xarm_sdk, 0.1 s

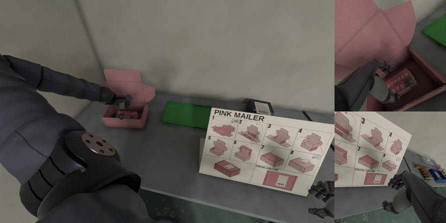R 482 -190 142, 0 10 -99, 100 0 0, 46, tips 14 16 124, 21 77 125, 3 78 125, -12 78 122, -27 80 109. L 335 629 81, 2 2 -100, -77 -64 -3, 66, tips 15 -6 125, 24 -87 125, 6 -87 125, -10 -40 66, -22 -39 60. Base. Head 44 43. Camera 110 59 596, 52 51 -68, 70 -72 0
right.set_servo_cartesian([482.5, -190.3, 142.4, 179.8, -5.8, 90.0])
right.set_gripper_position(411)
right.move_thumb(14.4, 16.0, 124.2)
right.move_index(21.2, 77.4, 125.4)
right.move_middle(3.5, 77.6, 125.0)
right.move_ring(-12.2, 78.0, 121.9)
right.move_little(-27.3, 80.3, 109.4)
left.set_servo_cartesian([335.4, 628.8, 80.9, -178.1, 0.1, -50.1])
left.set_gripper_position(583)
left.move_thumb(14.9, -6.2, 124.6)
left.move_index(23.9, -87.3, 125.5)
left.move_middle(5.8, -86.9, 125.1)
left.move_ring(-9.8, -40.2, 65.9)
left.move_little(-21.5, -38.8, 59.7)
base.move(0.0, 0.0, 0.0)
head.move(44.2, 43.1)

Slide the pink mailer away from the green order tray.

right.set_servo_cartesian([481.9, -191.4, 142.5, 179.7, -5.9, 90.0])
right.move_thumb(14.6, 15.8, 124.2)
right.move_index(21.3, 76.9, 125.4)
right.move_middle(3.5, 76.8, 125.0)
right.move_ring(-12.2, 78.4, 122.0)
right.move_little(-27.3, 80.9, 109.4)
left.set_servo_cartesian([335.4, 621.8, 100.8, -177.8, 0.1, -49.9])
left.set_gripper_position(517)
left.move_thumb(14.9, -10.2, 124.6)
left.move_index(23.9, -82.3, 125.5)
left.move_middle(5.8, -81.9, 125.1)
left.move_ring(-9.8, -40.2, 66.9)
left.move_little(-21.1, -39.3, 59.5)
base.move(-0.2, 0.0, 0.0)
head.move(44.1, 43.2)
